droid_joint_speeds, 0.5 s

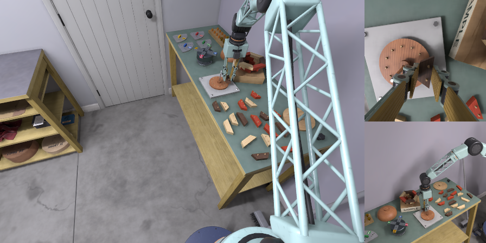R joints 0 62 65 0 53 -7, 1028 -3 75, 0 0 -100, 12 -99 0, 29. Torso joints 222. Base. Camera 55 217 795, 62 6 -78, 9 -100 0

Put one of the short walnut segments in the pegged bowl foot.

[0.00, 0.03, 0.01, 0.00, -0.05, 0.00, 0.89, 0.000, 0.000, 0.000, 0.000]
